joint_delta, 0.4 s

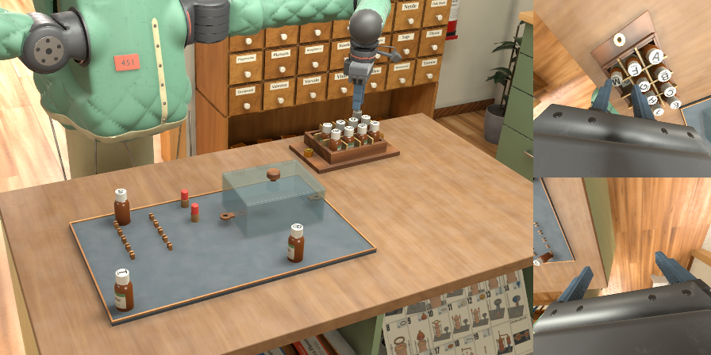R joints -1 110 10 106 112 -93 19, 598 -618 284, 0 0 -100, 0 -100 0, 110. L joints 86 85 -76 131 95 -97 -95, 530 448 125, 1 0 -100, 63 -78 0, 34. Torso joints 534. Base. Camera 1794 -727 861, -71 50 -50, 56 83 4

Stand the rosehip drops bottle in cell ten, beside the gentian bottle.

R501499500500500499500500 L550422486472523472554505 B500500500
